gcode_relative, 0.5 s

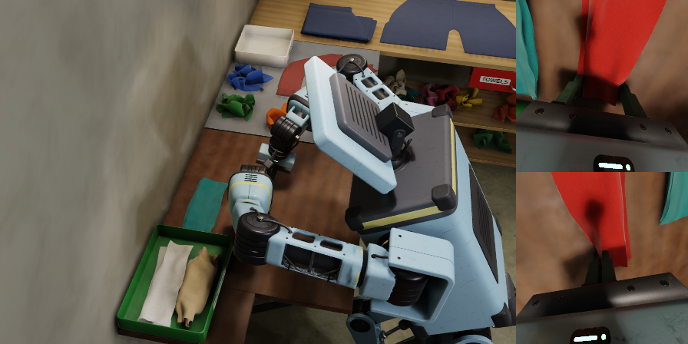R 466 -271 22, 22 3 -97, 97 0 22, 4. L 479 -63 13, 3 -2 -100, -100 0 -3, 66. Base. Camera 231 1203 1387, 13 -73 -67, -98 -20 3

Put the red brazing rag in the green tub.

T1 G91 G1 X0.0 Y0.0 Z0.0 A0.0 B0.0 C0.0 S6.1
T2 G91 G1 X-0.3 Y0.1 Z-1.0 A0.1 B0.2 C0.0 S51.7
